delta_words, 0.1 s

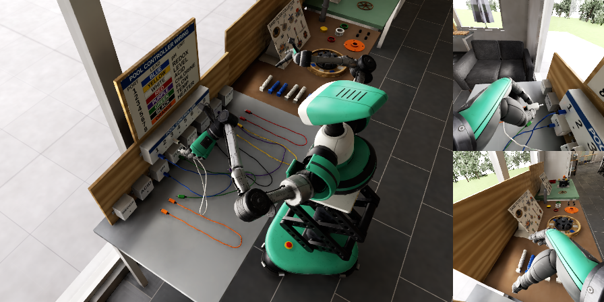R 288 1089 1437, -60 71 37, 52 0 85, 96, tips 15 -12 123, 21 106 124, 4 106 125, -13 107 122, -28 104 102. L -161 1045 800, -60 77 24, 38 1 92, 3, tips 15 -33 124, 16 -57 126, 6 -45 63, -10 -43 56, -22 -42 51. Base. Camera 1353, 0 79 61, 100 0 0

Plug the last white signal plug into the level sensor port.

R right 0t500500500i500500500m500500500r500500500l500500500 L right 33 down 10 away 53 cw 4 tipright 1 close 2t502483495i502517494m500500500r500500500l500500500
